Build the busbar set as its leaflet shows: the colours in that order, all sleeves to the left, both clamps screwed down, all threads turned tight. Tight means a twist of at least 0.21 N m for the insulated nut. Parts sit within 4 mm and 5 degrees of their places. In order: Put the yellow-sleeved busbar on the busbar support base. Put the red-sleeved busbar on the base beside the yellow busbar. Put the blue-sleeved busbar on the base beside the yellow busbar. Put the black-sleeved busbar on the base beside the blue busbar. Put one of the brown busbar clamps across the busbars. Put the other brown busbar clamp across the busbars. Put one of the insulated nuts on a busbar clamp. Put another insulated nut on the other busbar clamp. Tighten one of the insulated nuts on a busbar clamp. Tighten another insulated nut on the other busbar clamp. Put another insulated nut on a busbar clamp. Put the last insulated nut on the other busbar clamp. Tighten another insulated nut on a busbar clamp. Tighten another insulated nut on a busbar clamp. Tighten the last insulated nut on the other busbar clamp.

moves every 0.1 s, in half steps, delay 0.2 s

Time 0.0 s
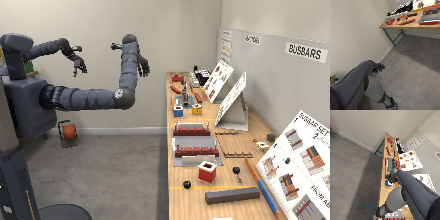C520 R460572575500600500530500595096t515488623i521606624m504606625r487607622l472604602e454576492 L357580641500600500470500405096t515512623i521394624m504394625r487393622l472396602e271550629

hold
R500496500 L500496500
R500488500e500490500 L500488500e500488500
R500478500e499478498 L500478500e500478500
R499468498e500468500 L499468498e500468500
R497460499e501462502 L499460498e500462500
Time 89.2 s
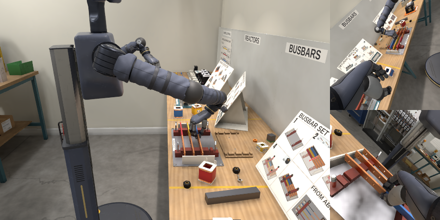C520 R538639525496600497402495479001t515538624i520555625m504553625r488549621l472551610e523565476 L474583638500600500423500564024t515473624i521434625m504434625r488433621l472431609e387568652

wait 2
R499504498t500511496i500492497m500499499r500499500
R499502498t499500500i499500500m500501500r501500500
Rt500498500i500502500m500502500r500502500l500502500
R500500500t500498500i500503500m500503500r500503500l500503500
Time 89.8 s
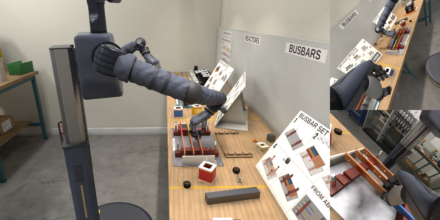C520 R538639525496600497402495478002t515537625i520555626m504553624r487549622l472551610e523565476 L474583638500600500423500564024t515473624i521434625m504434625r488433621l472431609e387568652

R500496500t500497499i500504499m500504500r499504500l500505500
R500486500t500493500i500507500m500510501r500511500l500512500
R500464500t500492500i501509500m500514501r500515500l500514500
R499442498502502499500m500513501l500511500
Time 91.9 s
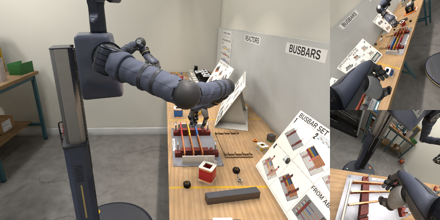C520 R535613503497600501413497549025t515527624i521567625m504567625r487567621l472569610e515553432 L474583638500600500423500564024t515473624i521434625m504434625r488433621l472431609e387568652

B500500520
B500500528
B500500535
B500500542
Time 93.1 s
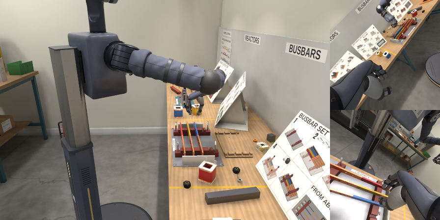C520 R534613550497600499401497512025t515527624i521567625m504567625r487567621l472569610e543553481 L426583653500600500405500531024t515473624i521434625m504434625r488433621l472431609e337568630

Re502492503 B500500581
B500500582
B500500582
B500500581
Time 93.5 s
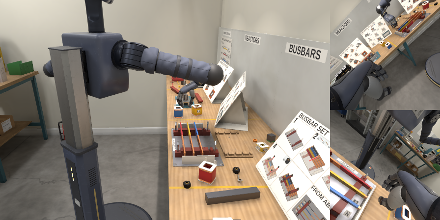C520 R523613579497600498401497487025t515527624i521567625m504567625r487567621l472569610e549552515 L394583652500600500400500506024t515473624i521434625m504434625r488433621l472431609e313568608

B500500580
B500500577
B500500574
R502500499 B500500570
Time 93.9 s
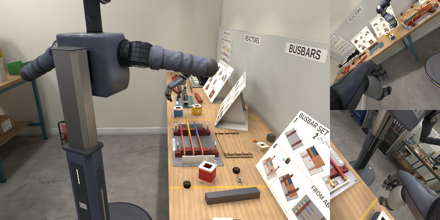C520 R506613604497600498407497463025t515527624i521567625m504567625r487567621l472569610e547552548 L363583643500600500402500482024t515473624i521434625m504434625r488433621l472431609e295568581

B500500566
B500500561
B500500556
B500500549
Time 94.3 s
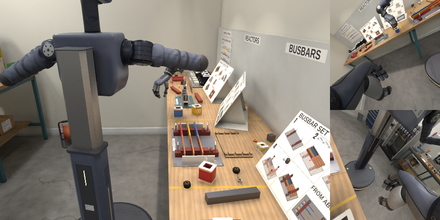C520 R486613622498600497417497444025t515527624i521567625m504567625r487567621l472569610e539552575 L338583630500600500408500461024t515473624i521434625m504434625r488433621l472431609e286568555

R502500499 B500500542
L503498501 B500500535
B500500528
R502500499500502500500 B500500521
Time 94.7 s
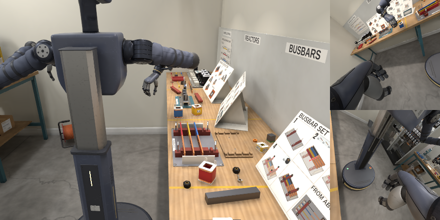C520 R471613631499600497426497432025t515527624i521567625m504567625r487567621l472569610e531552591 L323583618500600500414500448024t515473624i521434625m504434625r488433621l472431609e283568538

L501500502 B500500513
R502500499
hold
hold
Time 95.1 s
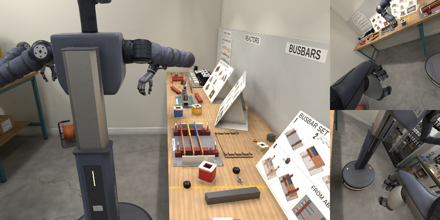C520 R465613634499600497430497429025t515527624i521567625m504567625r487567621l472569610e528552596 L318583613500600500417500444024t515473624i521434625m504434625r488433621l472431609e282568532

hold
L500500500
hold
hold
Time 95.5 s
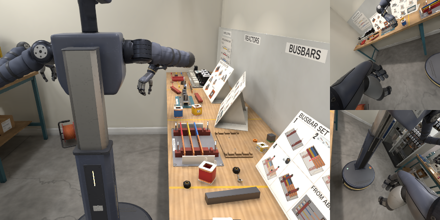C520 R466613634499600497430497429025t515527624i521567625m504567625r487567621l472569610e528552596 L319583613500600500417500444024t515473624i521434625m504434625r488433621l472431609e282568533

B501500500
B506500500
B512500500
B519500500
B525500499
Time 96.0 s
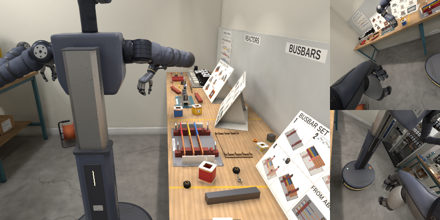C520 R466612635499600497430497429025t515527624i521567625m504567625r487567621l472569610e529552598 L319582614500600500417500444024t515473624i521434625m504434625r488433621l472431609e282568535

B531500499
B537500499
B542500499
B547500498
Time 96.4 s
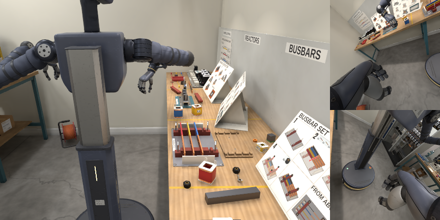C520 R466613648499600497429497429025t515527624i521567625m504567625r487567621l472569610e528552612 L319583627500600500417500444024t515473624i521434625m504434625r488433621l472431609e282568549

B552500498
B556500498
B559500498
B563500498
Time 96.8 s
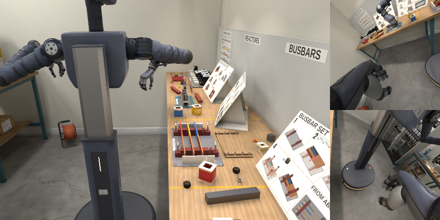C520 R466613669499600497429497430025t515527624i521567625m504567625r487567621l472569610e528552634 L319583649500600500417500444024t515473624i521434625m504434625r488433621l472431609e281568572

B566500498
B568500498
B570500498
B571500498
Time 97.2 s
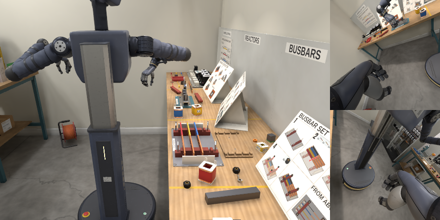C520 R466613693499600497429497430025t515527624i521567625m504567625r487567621l472569610e528552655 L319583674500600500417500445024t515473624i521434625m504434625r488433621l472431609e281568594

B572500498
B572500498
B571500497
B570500497
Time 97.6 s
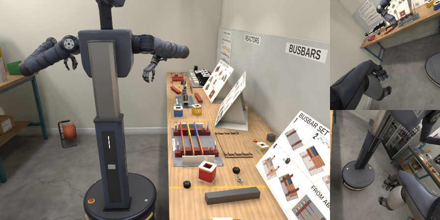C520 R466613729499600497428497430025t515527624i521567625m504567625r487567621l472569610e528552693 L319583710500600500416500445024t515473624i521434625m504434625r488433621l472431609e281568634

B568500498
B566500498
B563500498
B560500498
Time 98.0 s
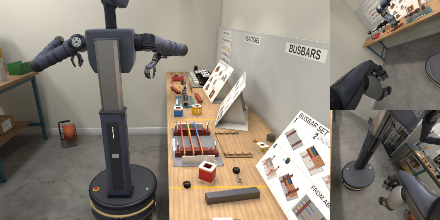C520 R467613759499600497428497431025t515527624i521567625m504567625r487567621l472569610e529552723 L319583742500600500416500446024t515473624i521434625m504434625r488433621l472431609e281568666

B556500498
B552500498
B547500499
B542500499
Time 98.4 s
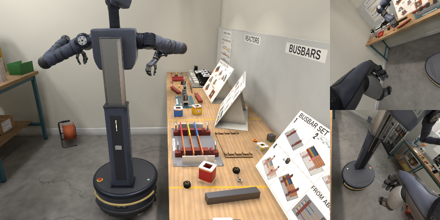C520 R467613785499600497427497431025t515527624i521567625m504567625r487567621l472569610e529552748 L320583768500600500416500446024t515473624i521434625m504434625r488433621l472431609e281568692

B537500499
B531500499
B525500499
B519500500
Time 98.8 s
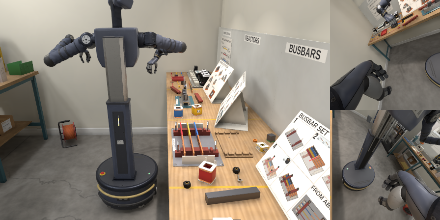C520 R468613801499600497427497431025t515527624i521567625m504567625r487567621l472569610e529552761 L320583785500600500416500446024t515473624i521434625m504434625r488433621l472431609e281568705

B513500500
B506500500
hold
hold
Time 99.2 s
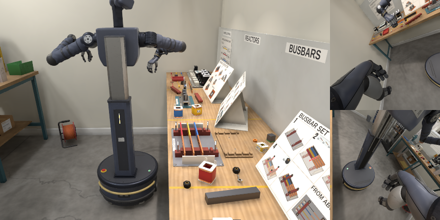C520 R468613811499600497427497432025t515527624i521567625m504567625r487567621l472569610e530552770 L321583795500600500415500447024t515473624i521434625m504434625r488433621l472431609e281568715

hold
hold
hold
R520500494510504518500
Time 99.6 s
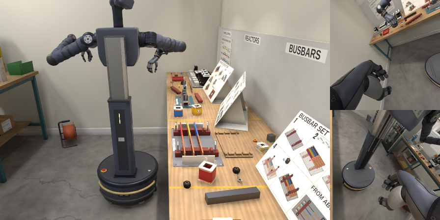C520 R468613810499600497427497432025t515527624i521567625m504567625r487567621l472569610e530552770 L321582794500600500415500447024t515473624i521434625m504434625r488433621l472431609e281568715

R541502482521508534500
R564504466531512546500
R577508453540516555500
R584512431544520550500
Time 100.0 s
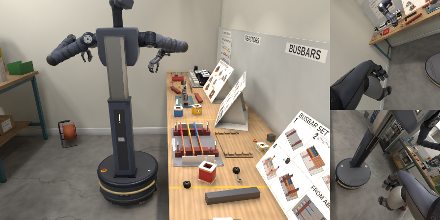C520 R473613808481598508426491434025t515527624i521567625m504567625r487567621l472569610e540552754 L320583794500600500416500447024t515473624i521434625m504434625r488433621l472431609e281568715

R586516413542522537500
R583514398533520516500
R580512393522518497500
R584508400507516481500
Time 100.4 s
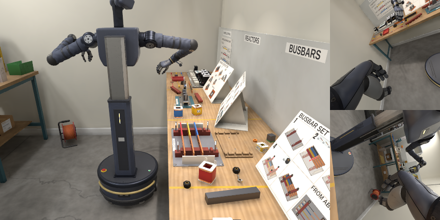C520 R488615796456582537421484441025t515527624i521567625m504567625r487567621l472569610e550544729 L321583794500600500415500447024t515473624i521434625m504434625r488433621l472431609e281568715

R595502412491518472500e489422423
R608498439477522470500e488448443
R620498470465524470500e494476480
R626500501454526475500
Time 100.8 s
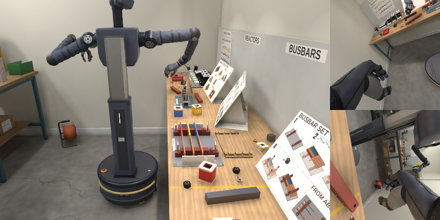C520 R511616773475585547411499454025t515527624i521567625m504567625r487567621l472569610e549520706 L321583794500600500416500446024t515473624i521434625m504434625r488433621l472431609e281568715

R628502525450528483500
R623510543452528489500
R612524548457526493500
R574554535469518497500
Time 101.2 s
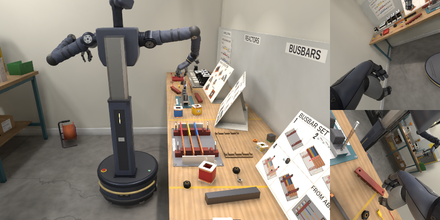C520 R536617772495597523405502470025t515527624i521567625m504567625r487567621l472569610e550523710 L320583794500600500416500446024t515473624i521434625m504434625r488433621l472431609e281568715

R536578517484508498500
R512574507493502497500
R499556503
R497534499
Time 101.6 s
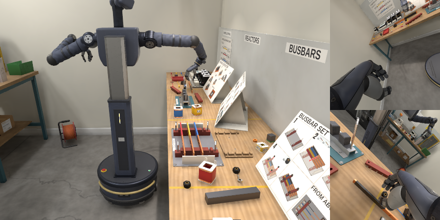C520 R554627778499600501401499483025t515527624i521567625m504567625r487567621l472569610e551540724 L321583794500600500416500447024t515473624i521434625m504434625r488433621l472431609e281568715

R497514499500500500500
hold
hold
hold
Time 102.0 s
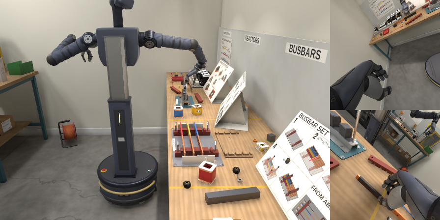C520 R554636778500600499401500483025t515527624i521567625m504567625r487567621l472569610e550546728 L321583794500600500416500447024t515473624i521434625m504434625r488433621l472431609e281568715

R500520500t500506500i500495500m500495500r500495500l500494500
R502542499
R499550498t500505500i500495500m500495500r500495500l500494499
R499544498t500505500i500495500m500495500r500495500l500493500
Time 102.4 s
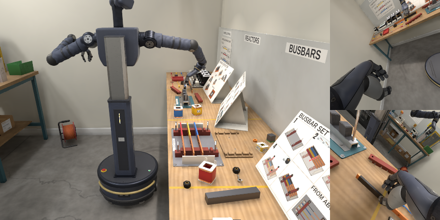C520 R554640778500600499401500484017t515531624i521563625m504563625r487563621l472564610e549549729 L321583794500600500416500447024t515473624i521434625m504434625r488433621l472431609e281568715

R500526500502500499500t500504500i500495500m500495500r500495500
Rt500505500i500495500m500495500r500495500l501495500
R499498498t500505500i500495500m500495500r500495500l501494500
R499498498t500501500i500495500m500495500r500495500
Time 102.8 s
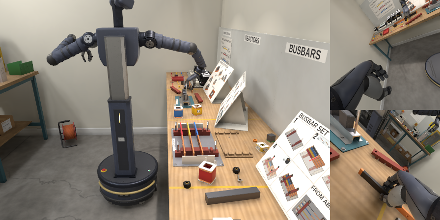C520 R554646778500600500401500484007t515536625i521557626m504557625r487558622l472557610e548552731 L321583794500600500416500447024t515473624i521434625m504434625r488433621l472431609e281568715

Ri500499500m500495500r500495500
Rt501506498i500497498m500500499r500495500l500498499
Rt501512496i500495498m500500499
Rt501516494i500493497m500499498
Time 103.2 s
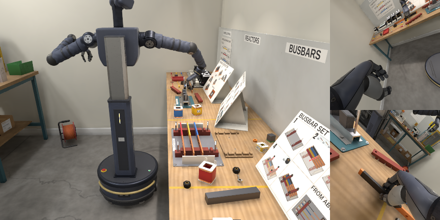C520 R554646778500600500401500484003t515536625i521555626m504553625r487551622l473552609e548552731 L321583794500600500416500447024t515473624i521434625m504434625r488433621l472431609e281568715

Rt501515495r501498499
R498498497t501513496i499492497r501497499
R499496484
R499494467
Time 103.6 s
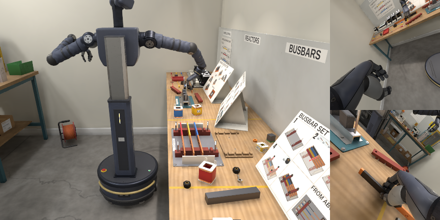C520 R554646778500600500401500484002t515538624i521556625m504554624r487550622l473551609e548552731 L321583794500600500416500447024t515473624i521434625m504434625r488433621l472431609e281568715

R501496458i500492497
R500496457
R499496460
R499498460
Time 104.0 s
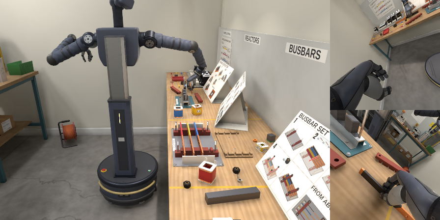C520 R554646771500600500401500483002t515538624i521556626m504554624r487550622l473551609e549548727 L321583794500600500416500447024t515473624i521434625m504434625r488433621l472431609e281568715

R500500461
R500500464
R499500477
hold
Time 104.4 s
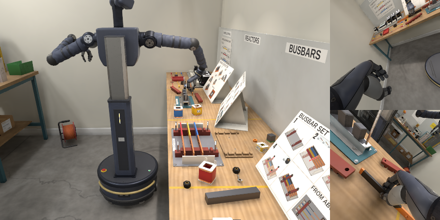C520 R554646761500600500401500484002t515538624i521556625m504554624r487550622l473551609e551542722 L321583794500600500416500447024t515473624i521434625m504434625r488433621l472431609e281568715

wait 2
R500498500t500510497i500494498m500499500
R500496500t500503499i500498499r500499500
Rt500499500i500501500m500501500r500501500l500501500
R499496503t500498500i500502500m500502500r500502500l500502500
R500498517t500497500i500503500m500504500r500504500l500504500
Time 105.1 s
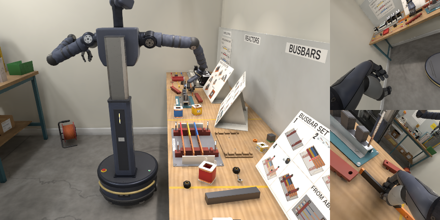C520 R554646760500600500401500484003t515537625i521556626m504554625r487550622l473552609e551542722 L321583794500600500416500447024t515473624i521434625m504434625r488433621l472431609e281568715

R501500533t500496500i500504500m500505500r500505500l500505500
R499502542t500494500i500506500m500507500r500510500l500511500
R501502540r500508499
R499500542m500504501r500508500l500508500
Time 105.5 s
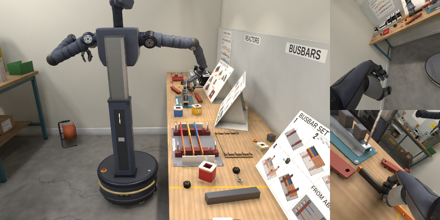C520 R554646765500600500401500484011t515533625i521560626m504559625r487555622l472557609e550545724 L321583794500600500416500447024t515473624i521434625m504434625r488433621l472431609e281568715

R500500539r500504500
R500500536
R501502533
R500502522
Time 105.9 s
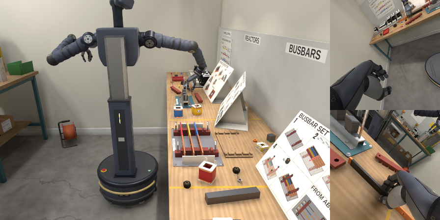C520 R554646774500600500401500484019t515530625i521564626m504564625r487564622l472566609e549551729 L321583794500600500416500447024t515473624i521434625m504434625r488433621l472431609e281568715

R500500510
hold
hold
hold
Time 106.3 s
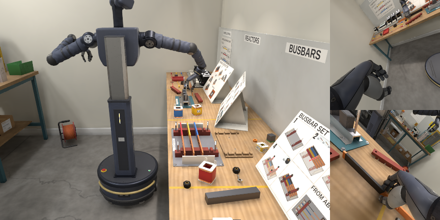C520 R554646778500600500401500484019t515530625i521564626m504564625r487564622l472566609e548553731 L321583794500600500416500447024t515473624i521434625m504434625r488433621l472431609e281568715

hold
R502500499
R502502499
hold
hold
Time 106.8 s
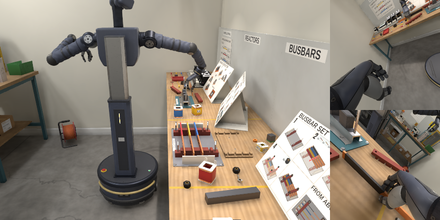C520 R554646778500600500401500484019t515530625i521564626m504564625r487564622l472566609e548553731 L321583794500600500416500447024t515473624i521434625m504434625r488433621l472431609e281568715

hold
R502498496500502500500t500507500i500494500m500495500r500494500l500496500
R504498495500504500500
R502500496500504500500t500506500i500494500m500494500r500494500l500496500
R501502497t500506500i500494500m500494500r500494500l500496500
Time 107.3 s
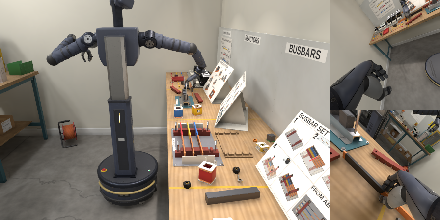C520 R555646777500600500401500485013t515533625i521561626m504561626r487561622l472564609e548552730 L321583794500600500416500447024t515473624i521434625m504434625r488433621l472431609e281568715

R500502500t499505500i500494500m500494500r500494500l500496500
Rt499501499i500498499m500494499r500494500l500496500
Rt500506498i499495498m501499499r500495500l500492500
Rt501516494i499491496m501498498
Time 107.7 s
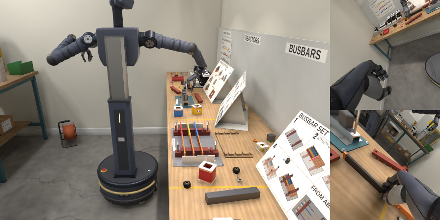C520 R555646777500600500401500486003t515538625i521557627m504554626r487553622l472559609e548552730 L321583794500600500416500447024t515473624i521434625m504434625r488433621l472431609e281568715

Rt502524490i499487495m501496497
Rt502524490i499486495r501496498
Rm500495498
R500494500
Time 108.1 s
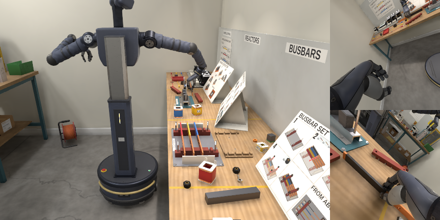C520 R555646777500600500401500486001t516539624i521556626m504554625r487551623l472552609e548552730 L321583794500600500416500447024t515473624i521434625m504434625r488433621l472431609e281568715

R500470500i499486494r501495498
R500440500
R499410498
R493388497503500501500r501498499
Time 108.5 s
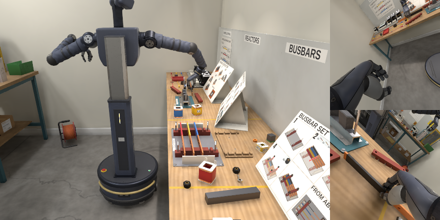C520 R555643777500600500401500486000t516539624i521556626m504554625r487550622l472552609e549548728 L321583794500600500416500447024t515473624i521434625m504434625r488433621l472431609e281568715

R474384498508498502500
R450394500517498503500
R419416502528506505500r500496498e496412433
R397430504533518506500e489416433
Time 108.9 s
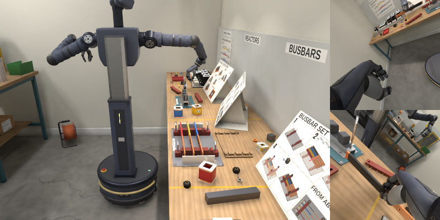C520 R551620777500600505401500485000t516539624i521556626m504553625r488550622l472552609e551531718 L321583794500600500416500447024t515473624i521434625m504434625r488433621l472431609e281568715

R405428509521536505500
R425422514505552504500
R443426526490554507500
R456436535478548507500
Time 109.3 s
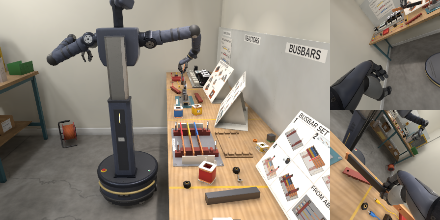C520 R534606779499598521400500499000t516539624i521556626m504553625r487549622l472552609e549517707 L321583794500600500416500447024t515473624i521434625m504434625r488433621l472431609e281568715

R465460538473532506500
R470482535475516505500
R481494522483508504500t500522491i499485494r501498499
R491496508
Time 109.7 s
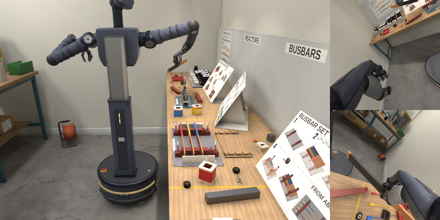C520 R523593785502600508405499532000t516540624i521556626m504553625r487549622l472552609e547511706 L321583794500600500416500447024t515473624i521434625m504434625r488433621l472431609e281568715

hold
hold
hold
hold
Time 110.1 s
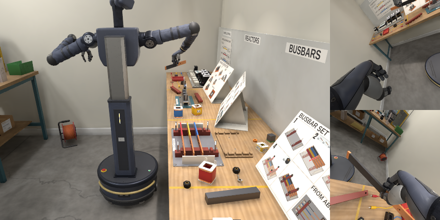C520 R520593788500600500407500536000t516540624i521556626m504553625r487549622l472552609e549515710 L321583794500600500416500447024t515473624i521434625m504434625r488433621l472431609e281568715

hold
hold
B497500500
B489500499
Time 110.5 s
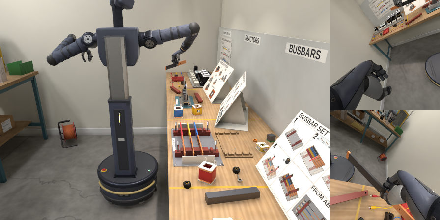C520 R520593788500600500407500536000t516540624i521556626m504553625r487549622l472552609e549515710 L321583794500600500416500447024t515473624i521434625m504434625r488433621l472431609e281568715

B478500499
R500494493 B467500499
B457500499
B448500499
